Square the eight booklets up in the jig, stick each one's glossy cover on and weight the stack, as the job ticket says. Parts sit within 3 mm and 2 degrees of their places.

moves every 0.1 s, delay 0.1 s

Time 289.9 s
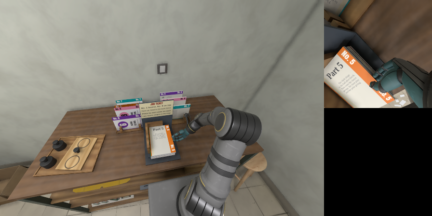C543 R516653347406531483530595505012t513527605i517552605m504552605e548558295

hold
hold
R505498502
R511496503
R514487503
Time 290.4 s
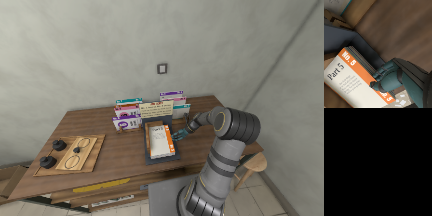C543 R515653348406531483530595505012t513527605i517552605m504552605e547558296

R513477503
R507468503501499498500
R499462503501497496500
R486460503502494493500
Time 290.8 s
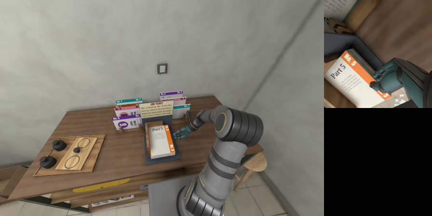C543 R519647349406531484531595505012t513527605i517552605m504552605e547557293

R472460504503490489500
R455460505504486484500
R441460505506482480500
R431460506508480477500
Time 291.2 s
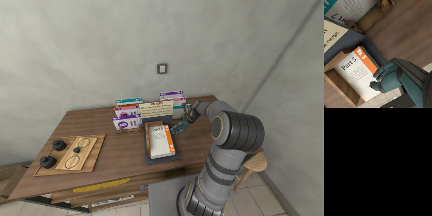C543 R512635350412542476540591511012t513527605i517552605m504552605e540552287

R426462506511479476500
R423464506513478476500
R422466506514478477500
R423468507516478478500
